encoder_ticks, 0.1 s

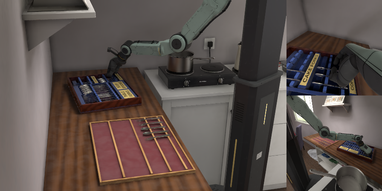R joints -17 31 52 -15 -46 67, 785 211 55, 17 41 -89, 83 -55 -9, 3, tips 22 40 129, 24 72 131, 8 52 89, -13 48 79. Torso joints 832. Base. Camera -924 1462 813, 68 -62 -39, -67 -74 0
1853,2405,2640,1874,1525,2815,3,22,40,129,24,72,131,8,52,89,-13,48,79,832,0,0,2048

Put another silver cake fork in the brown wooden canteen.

1852,2402,2649,1874,1519,2814,3,22,40,129,24,71,131,8,52,89,-13,49,79,832,0,0,2048
